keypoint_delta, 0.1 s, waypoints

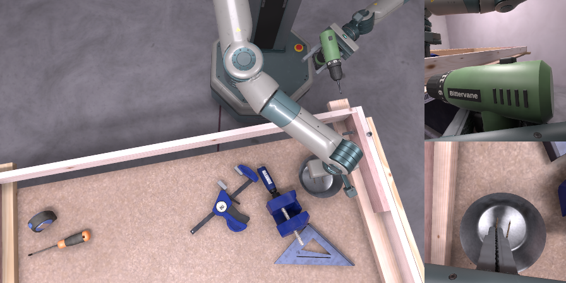R 341 1029 188, 11 99 2, -98 11 -18, 2. L 340 1022 575, -76 6 -65, -65 -10 75, 55. Camera 1050, -1 96 28, 100 1 0

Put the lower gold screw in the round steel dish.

R500499500513498503487501498 L502502502504501496499499503
